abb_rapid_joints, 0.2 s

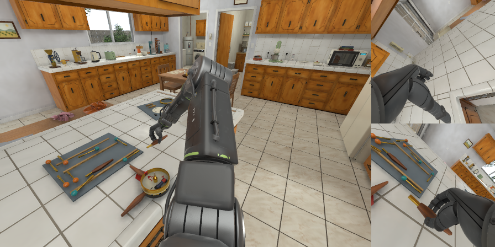R joints -6 121 -53 86 13 14 117, 352 -678 106, 0 0 -100, 91 -41 0, 18, tips 13 25 104, 20 55 105, 5 55 105, -8 33 49, -17 32 46. L joints -2 119 25 105 108 -68 27, 465 357 391, 0 0 -100, -100 0 0, 81, tips 13 10 103, 18 -89 104, 3 -90 105, -11 -90 102, -24 -88 86. Torso joints 796. Base. Head -77 30. Camera 71 -91 572, 19 -84 -50, -98 -22 0
T_ROB_R: MoveAbsJ [-6.2,121.2,-52.9,85.8,12.8,14.1,116.6], vmax, fine, tool0;
T_ROB_R: g_MoveTo 17.7;
T_ROB_R: Set_thumb [13.1,24.7,104.1];
T_ROB_R: Set_index [20.2,55.2,104.8];
T_ROB_R: Set_middle [5.3,54.8,105.0];
T_ROB_R: Set_ring [-8.0,33.4,49.5];
T_ROB_R: Set_little [-16.9,32.1,45.8];
T_ROB_L: MoveAbsJ [-2.1,118.9,24.6,105.2,108.0,-67.8,27.3], vmax, fine, tool0;
T_ROB_L: g_MoveTo 80.6;
T_ROB_L: Set_thumb [12.6,10.3,103.3];
T_ROB_L: Set_index [17.7,-89.0,104.3];
T_ROB_L: Set_middle [3.3,-89.5,105.2];
T_ROB_L: Set_ring [-10.6,-90.1,102.1];
T_ROB_L: Set_little [-23.6,-87.9,85.7];
Set_torso [796.3];
Set_base [0.0,0.0,0.0];
Set_head [-77.2,29.9];

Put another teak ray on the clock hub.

T_ROB_R: MoveAbsJ [8.5,121.4,-65.7,93.6,12.4,11.5,109.5], vmax, fine, tool0;
T_ROB_R: g_MoveTo 2.9;
T_ROB_R: Set_thumb [14.8,41.3,98.4];
T_ROB_R: Set_index [18.9,46.9,103.1];
T_ROB_R: Set_middle [4.9,46.4,101.9];
T_ROB_R: Set_ring [-8.2,33.6,48.9];
T_ROB_R: Set_little [-16.3,32.0,46.0];
T_ROB_L: MoveAbsJ [-1.8,118.8,24.6,105.4,108.0,-67.9,27.4], vmax, fine, tool0;
Set_head [-77.1,29.9];
